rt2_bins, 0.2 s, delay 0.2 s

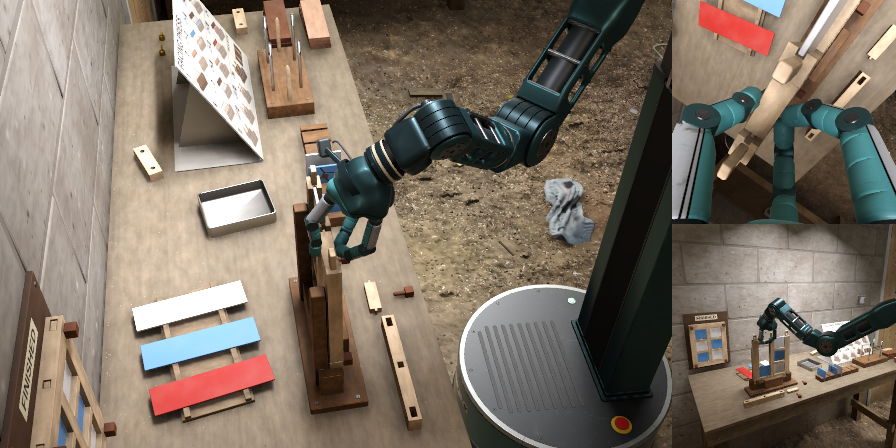R 596 339 1077, 32 2 -95, -95 -7 -32, 13, tips 0 -31 158, 6 4 145, -6 4 146. Base. Camera 662 1165 1926, -6 -72 -70, -100 9 -2

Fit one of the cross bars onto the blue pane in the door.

0 128 128 105 128 124 128 255 128 128 128 128 128 128 128 128 128 128 128 128
